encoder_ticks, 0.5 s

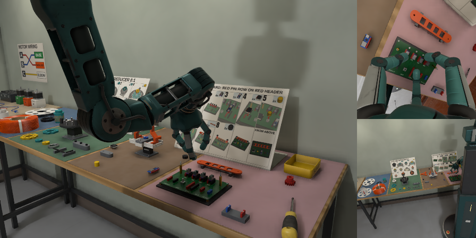R joints 0 7 100 44 -97 79, 478 89 108, 33 8 -94, 24 -97 0, 42, tips 0 -29 153, 25 14 152, -25 15 152. Torso joints 780. Base. Camera -70 -545 414, 59 77 -24, 79 -61 -2
2044,2133,3190,2543,940,2946,42,0,-29,153,25,14,152,-25,15,152,780,0,0,2048

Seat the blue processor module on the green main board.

1965,2076,3243,2553,1000,3019,56,0,-36,153,32,18,152,-31,18,152,780,0,0,2048
